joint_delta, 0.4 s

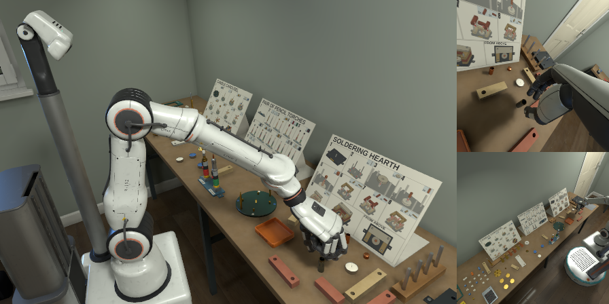R joints 8 5 122 -54 35 64, 586 -133 94, 0 1 -100, 70 -71 -1, 30, tips 21 41 176, 34 92 178, 9 92 177, -14 57 93, -30 55 85. Torso joints 457. Base. Camera 153 -734 827, 24 85 -48, 95 -30 -7

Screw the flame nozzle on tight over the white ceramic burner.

R498514511458479560501t500500500i500500500r500500500l500500500 B500500500
